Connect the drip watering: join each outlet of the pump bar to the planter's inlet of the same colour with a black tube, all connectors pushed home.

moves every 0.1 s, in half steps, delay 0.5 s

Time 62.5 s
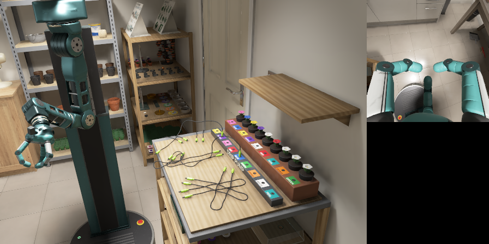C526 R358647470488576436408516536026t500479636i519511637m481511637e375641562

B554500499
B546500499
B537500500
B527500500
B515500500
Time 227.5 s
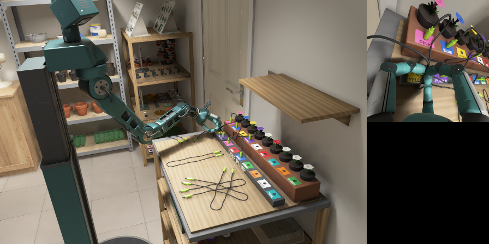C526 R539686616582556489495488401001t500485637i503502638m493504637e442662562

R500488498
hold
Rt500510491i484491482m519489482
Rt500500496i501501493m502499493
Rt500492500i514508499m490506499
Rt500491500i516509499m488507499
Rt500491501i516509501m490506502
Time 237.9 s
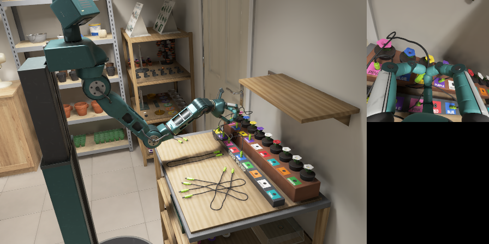C526 R562659594592537510510502401002t500486636i504502636m492505636e453661549

R500512500i496498498m503498498
hold
Rt500504498
hold
hold
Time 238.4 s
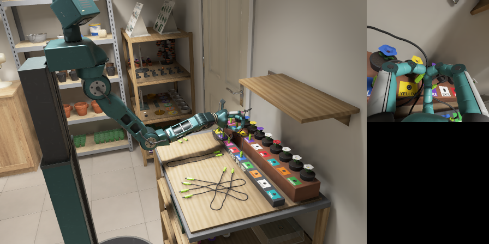C526 R568665589599512497498490401002t500486636i504502636m492505636e450662548

R502506502498500502500
R501514506496500501500
R503520507496500501500
R504522503496500501500
R504520499
R505518497m504498497
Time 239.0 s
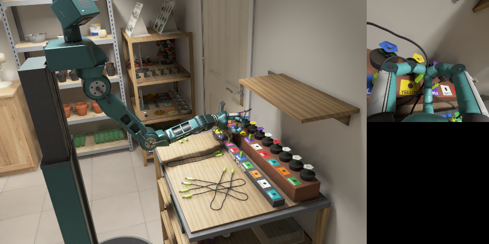C526 R569667589599512497498489401002t500486637i504502636m491505636e450663548

R503514496t500505497i495497496m505497496
R500510498t500506497i494496496
Rt500506496i493496495m506496495
Rt500507496i492495494m507496494
Rt500508495i491495493m508495493
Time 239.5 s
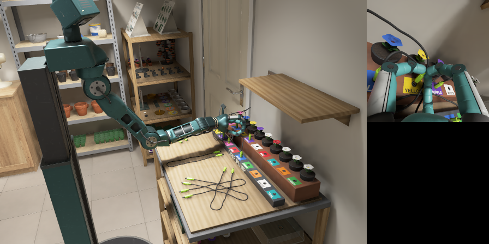C526 R570672589599513496498486401002t500486637i504502636m491505636e451662549

hold
R500506502
R497506504501500506500
R497504504502500513500
R496504501503500523500
R495504497505502534500
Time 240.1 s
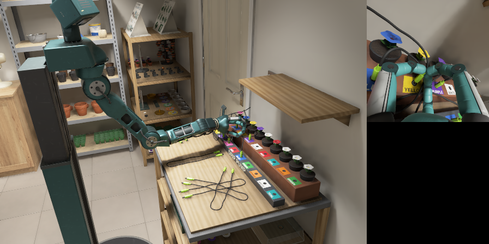C526 R570673589599513496498486401002t500486637i504502636m492505636e451661549

R495504497504502540500
R496506497504502540500
R499506496505502538500t500506497i493496495m507496495
R501508496505502534500t500504498i496497497m504498497
R500510498503502523500
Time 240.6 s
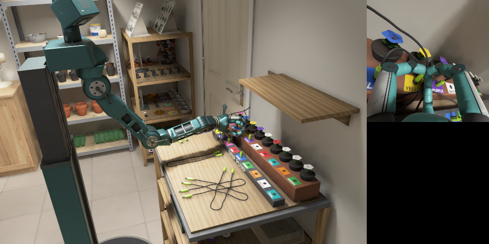C526 R569673589597522497500487401002t500486636i504502636m492505636e452661549

R498512500t500505497i495497496m505497496
R498512500499500506500t500506497i494496496
Rt500506496i493496495m506496495
Rt500507496
Ri492495494m508496494
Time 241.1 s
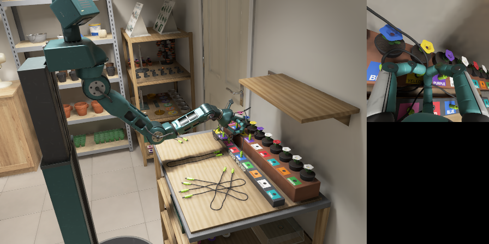C526 R568674588585553497502492400002t500486637i504502636m492505636e459656550

R498510502t500508495i491495493m508495493
R498516502m509495493
R498522502t500509495i490494492m510494492
R496532501t500509494i489494491
R496542501t500510494m511494491
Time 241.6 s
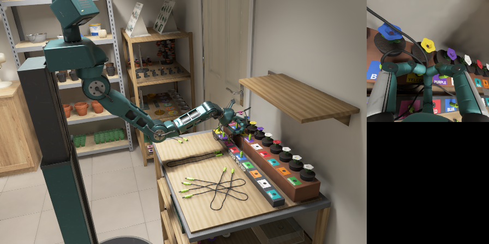C526 R568675588582557497502492400002t500486637i504502636m492505636e461654551

R496546501i488493490
R496544501t500511493m512493490
R494542501i487492489
Ri486492488m513493489
Rt500512492m513492488
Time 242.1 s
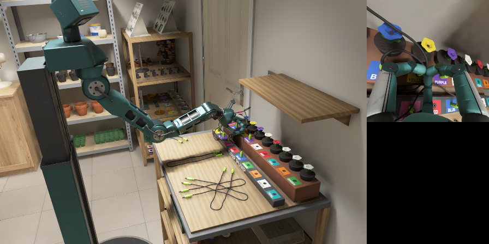C526 R568675588583556497501493400002t500486636i504502636m492505636e460655551

Rt500513492i485491487m514492488
hold
R496534501t500514491i484491486m515491487
R498526502
R500512500t500514490i483490484m516491485
R502500500
R502492500t500515489i482490482m517490483
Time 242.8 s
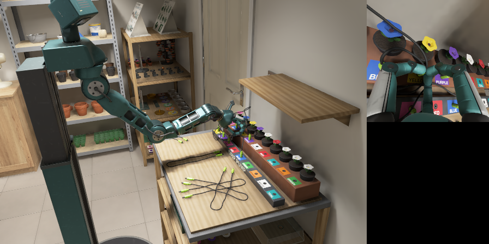C526 R568677588583555497501493400002t500486636i504502636m492504636e460655550

R502486500t500515489i481489482m518490483
R502486500500500498500t500516488i481489481m518489482
Rt500515490i482490483m517490484
Rt500516488i480488480m519489481
Rt500517487i479488479m520488480
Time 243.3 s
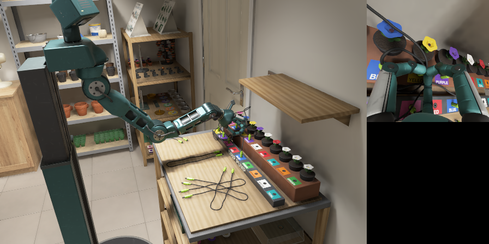C526 R568676588582558497502492400001t500487636i504502636m492504636e461655551

hold
R498492498t500514489i481489482m519489483
Rt500508492i488493488m512493488
Rt500498497i503502496m500500496
Rt500490501i514508500m490506500
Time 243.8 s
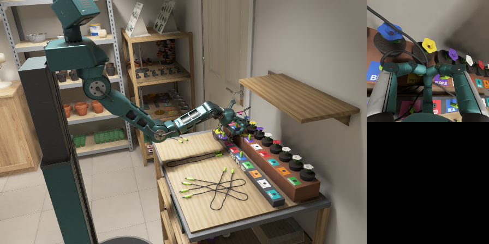C526 R569675589582558497502492400000t500489636i503502636m492504636e461654551

Rt500489501i516509501m489506501
Rt500491500i514508503
Ri506504501
Rt500499499
Rt500501500
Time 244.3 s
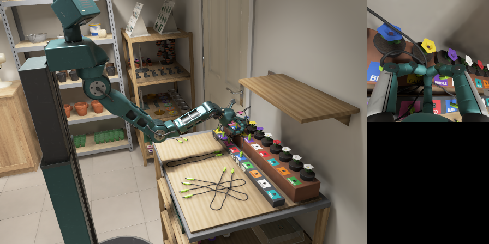C526 R569675588582558497502492400002t500487636i504503634m492505635e461654551

Rt500502500
R496502501
R490500500t500501500
R482496500
R469490502
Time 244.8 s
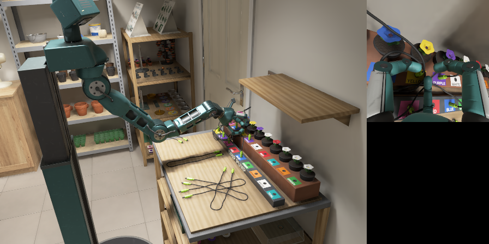C526 R569674588582557497502492400027t500477636i519511636m482511637e461654551

R458486504
R453480503
R453476501
R463480501
R475488501
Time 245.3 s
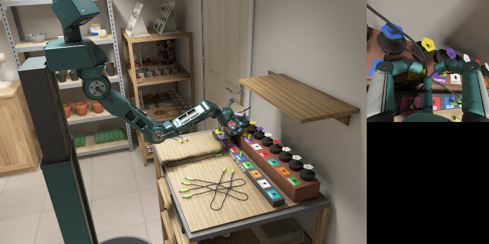C526 R566674588582557497502492400026t500479636i519511636m482511637e459655550

R488496500
hold
hold
R498498498493496496500
R497494495483490493500
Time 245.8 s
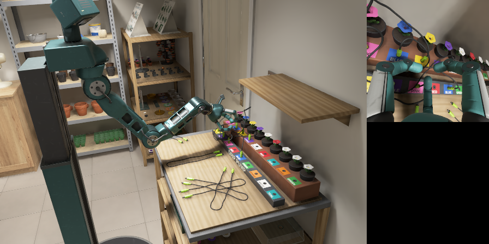C526 R555669589582557497502492400026t500479636i519511636m481511637e452661550

R492492490470482488500
R488488487458476483500
R484488489451472482500
R484486491448470483500
R484486491448468483500
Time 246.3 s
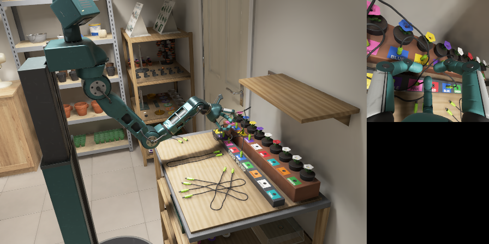C526 R553668588583556497504488401026t500479636i519511636m481511637e451661550

R484490491448468483500
R486494489448468485500
R486494489446468485500
R484496489446468487500
R483500493447468489500
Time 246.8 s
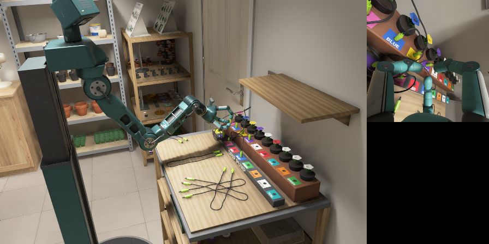C526 R550664586591541498522447418026t500479636i519511636m481511637e448663549

R483500493449468490500
R486500491447466491500
R486502489446466493500
R486504489448466496500
R486506489447466498500
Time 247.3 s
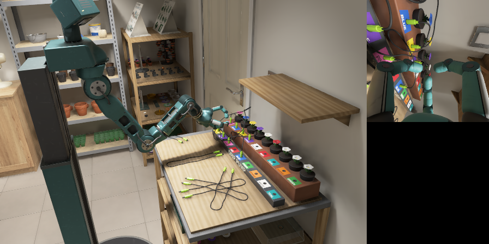C526 R545662583595530510531413463026t500479636i519511636m481511637e445665548

R486508489447464499500
R486510491447464501500
R486510491448464504500
R486510491450462506500
R486510489449462508500
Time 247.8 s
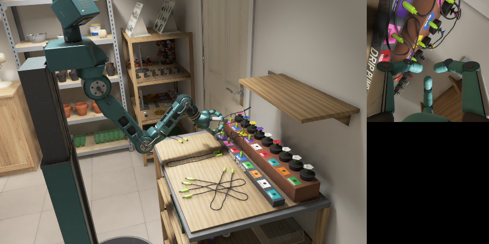C526 R541663581591532526528406519026t500479636i519511636m481511637e444666548

R484514487449464510500
R484518487450464514500
R486518489451462519500
R488518489453462521500
R488520487454464523500
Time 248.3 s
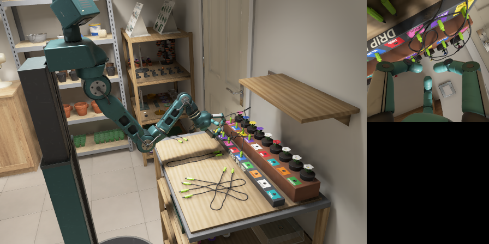C526 R537666578579550536514428568026t500479636i519511636m481511637e445665548

R489522485456464528500
R491522486457466532500
R493526486458468536500
R498530487463474540500
R506532489467480542500
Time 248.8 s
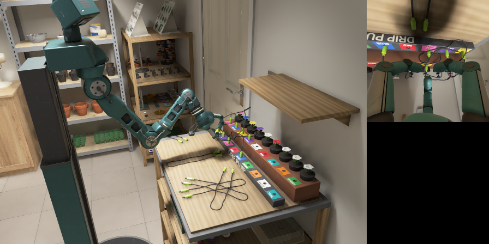C526 R532672574556577531493467594026t500479636i519511636m481511637e450662551

R514534493475494542500
R517532495482506537500
R518528493488518530500
R516522493492526521500
R507514493496524511500
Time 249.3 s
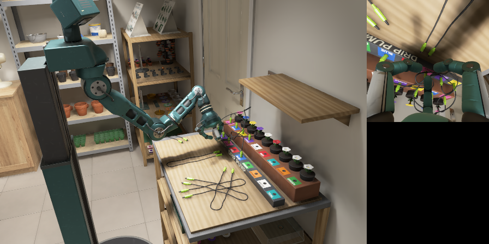C526 R530680570520598509471497596026t500479636i519511636m481511637e459654556

R501508494496518507500
hold
hold
hold
R496510499500500498500
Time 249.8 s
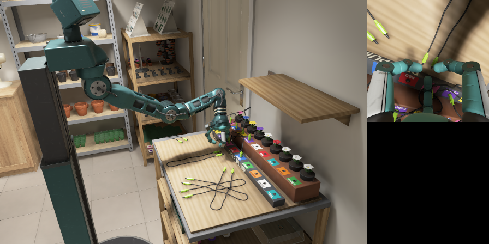C526 R533687568491600496482503598026t500479636i519511636m481511637e474636561

R494522499503500495500
R488538498504500489500
R483546494505500487500
R481544494506500489500
R484538497506500491500
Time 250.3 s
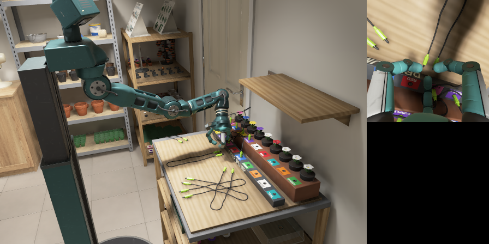C526 R533687567489599495488503599026t500479636i519511636m481511637e477631561

R490530498
R496522499500500498500
R498516500
R500510500
hold
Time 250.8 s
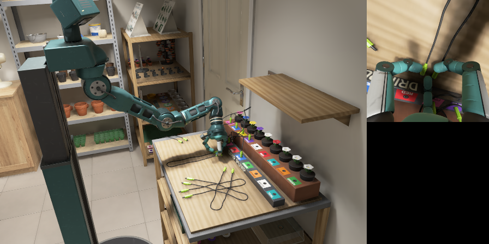C526 R530698566498600500488500599026t500479636i519511636m481511637e469644558

hold
Rt500502501i498499501m502499501
Rt500504501i496498501m504498501
Rm504498500
Rt500504500i495497500m505497500
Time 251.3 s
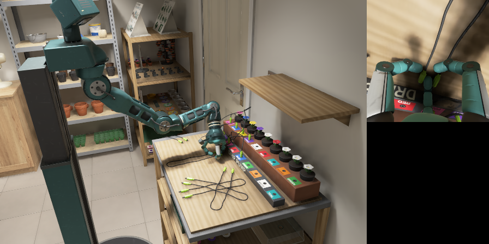C526 R529702566500600500488500599026t500479636i519511636m481511636e466647557

Rt500504500i495497500m505497500
Rt500504500
Rt500501500i495497500m505497500
Rt500498500i495497500m501500500
hold
Ri495497500
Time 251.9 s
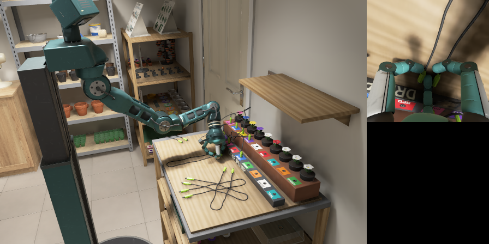C526 R529702566500600500488500599020t500482637i517510637m484509637e466647557

hold
Ri495497500
Ri495497500
hold
Ri496497500
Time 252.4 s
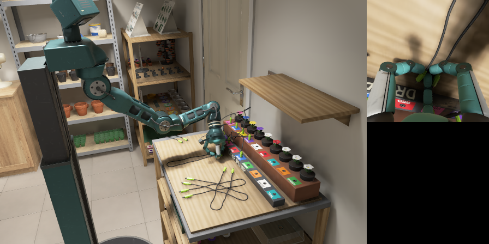C526 R529702566500600501488500599012t500483636i510506637m487507637e466647557

Ri495497500
Rt500501500i499500500m501500500
Rt500504498i497498497m504498497
Rt500506497i494497494m508496495
Rt500507496i492495493m509495494
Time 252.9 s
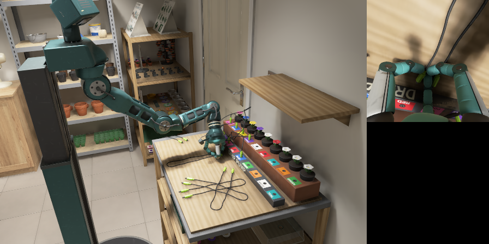C526 R529702566500600501488500599009t500483636i505503637m487507637e466647557

hold
Rt500506497
hold
hold
R500500500t500506497
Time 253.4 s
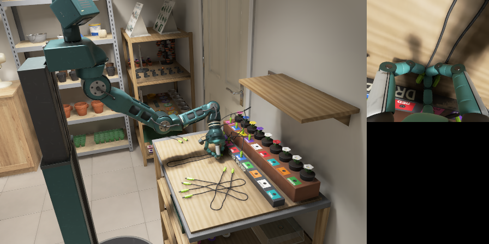C526 R529702566500600500488500599005t500484635i503502635m489506635e466647557

R502496500500500498500
R502484500501500494500t500505498i493496495m505497497
R502472500504500491500t500504498i494497496m504498498
R500464498510502482500
R499460496518506473500t500505498
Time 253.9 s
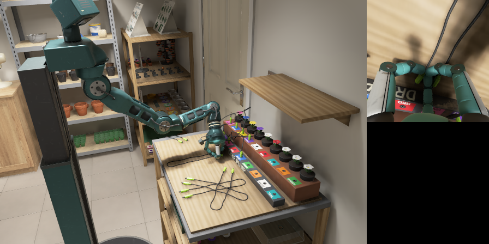C526 R529702566500600500488500599003t500485635i503502635m491505634e466647557

R495464495525514466500m505497497
R493468493530520463500t500506497i493496494m506497496
R492468490536526462500t500505497i494496495m504497497
R494468491540528463500
R495468493544528466500
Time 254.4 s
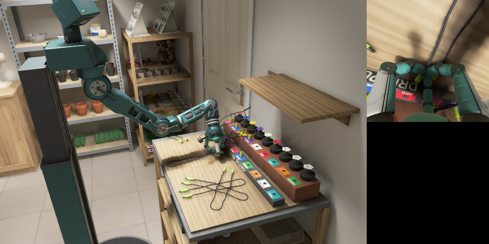C526 R529697566509600504488497599003t500485636i503502636m491505635e463651556

R497468495545528468500
R499468496546530473500
R501468496548530477500
R504470499551528480500
R506472499553528482500
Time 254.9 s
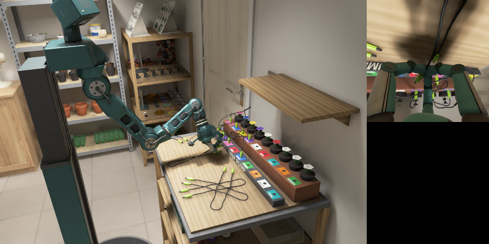C526 R529687565544586527502469595003t500485636i503502636m491505635e449663547

R508474500553528488500
R510476500555528491500
R512480502556528495500
R514482503556526497500
R514484503557524499500
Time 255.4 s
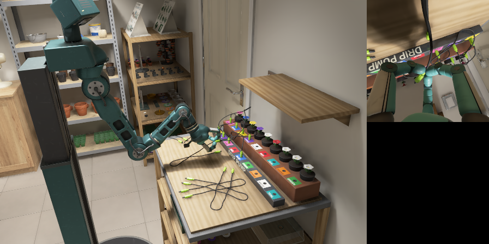C526 R529678564572555542513429570003t500485636i503502636m491505635e437670539

R516486501557524501500
R516488501558522506500
R516490501558522508500
R518490502558520508500
R518494504557520510500
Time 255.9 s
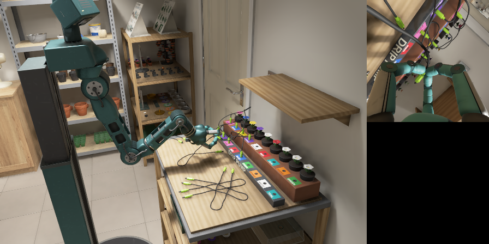C526 R533671565587527542519404521003t500485636i503502636m491505635e430672535

R520494502557518512500
R522496502557518512500
R526498501559518512500
R528502502559518512500
R535506501556518513500
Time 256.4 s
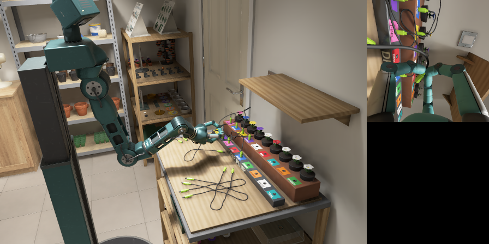C526 R538667565594511532523410464003t500485636i503502636m491505635e428673534

R538512502554518513500
R540522502549518512500
R539528500541518510500m505497497
R527534499529514506500
R513534498516508503500
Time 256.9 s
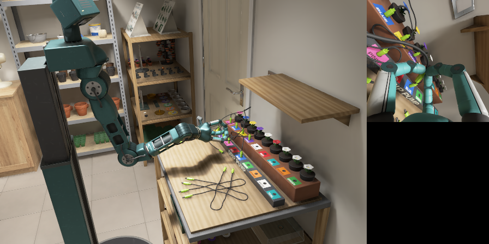C526 R544666565598507519520446418003t500485636i503502636m491505635e429673534

R504528499
R500518500
hold
hold
hold
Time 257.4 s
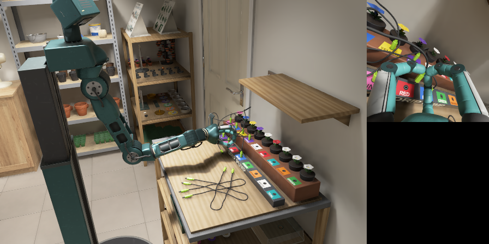C526 R554673565599512507509486401003t500485636i503502636m491505635e434671535

R500508502498500498500
R499516506497498495500
R499522506495498495500
R503522505495498495500
R506520501
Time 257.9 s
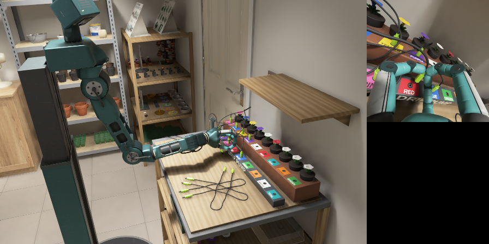C526 R555677565599513506508488401003t500485636i503502636m491505635e434671535

R507514497
R503512496
R500510498
Ri493496495
R500508500t500506497i492496494m506497496
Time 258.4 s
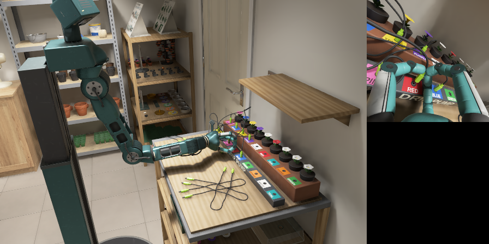C526 R555681566599509507508485401003t500485636i503502636m491505635e434671535

Rt500507496i491495493m506496495
Rm507496495
hold
hold
hold
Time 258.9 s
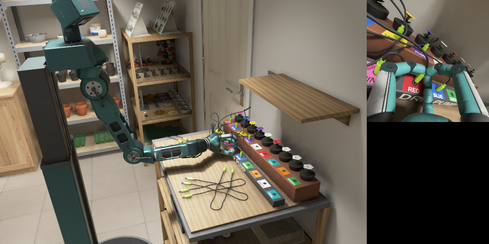C526 R556683566599508507508485402003t500485636i503502636m491505635e435671535

hold
hold
hold
hold
hold
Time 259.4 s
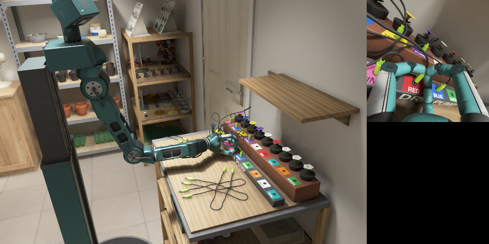C526 R556683565599508507508485402002t500486636i503502636m491505635e435671535

hold
hold
hold
hold
hold
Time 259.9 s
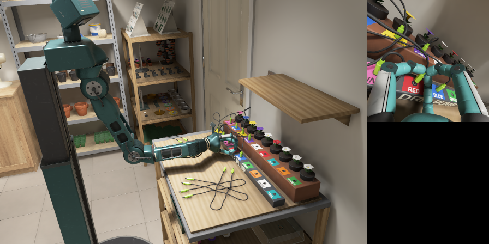C526 R556683566599508507508485402002t500486636i503502636m491505635e435671535

hold
hold
hold
R498506502501500506500
R498506502501500515500
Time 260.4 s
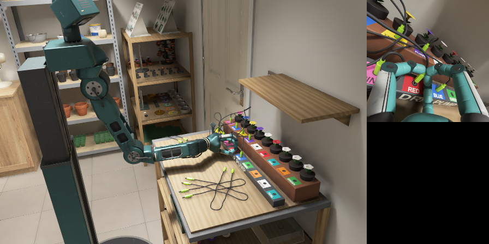C526 R556683566599508507508485402002t500486636i503502636m491505635e435671535

R496506499501500527500
R496506497501500537500
R496506497500500541500
R496506497499502545500
R498508498500502543500
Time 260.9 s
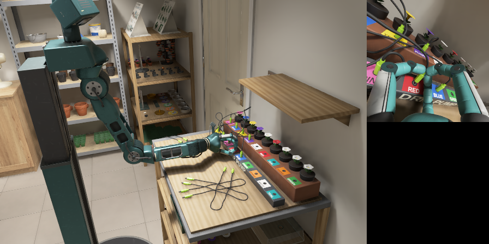C526 R556683566599510507508485401002t500486636i503502636m491505635e435671535

R498510498500502539500
R498512498500502529500
R498514498
R496514497499502506500t500507496
R496514499
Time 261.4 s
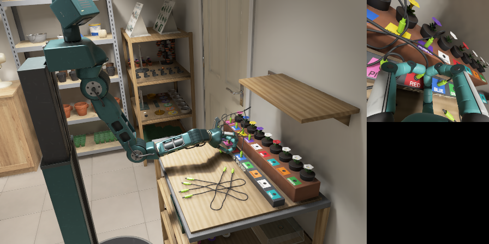C526 R555684565592540507512489401002t500486636i503502636m491505635e440669536

R498514500499500504500
hold
hold
hold
hold
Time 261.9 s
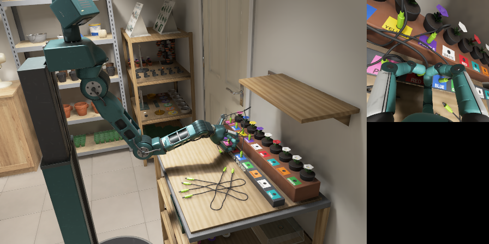C526 R555684565583556506513492401002t500486636i503502636m491505635e446666536

hold
hold
hold
hold
R498520500t500511492i485492487m512493490
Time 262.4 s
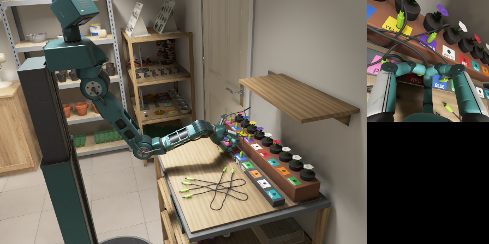C526 R555684565583556506513492401002t500486636i503502636m491505635e446666536

R496528499t500517487i479488478m519489482
R494536499t500519486i478487476m521488480
R494542499
R496548501
R496552501
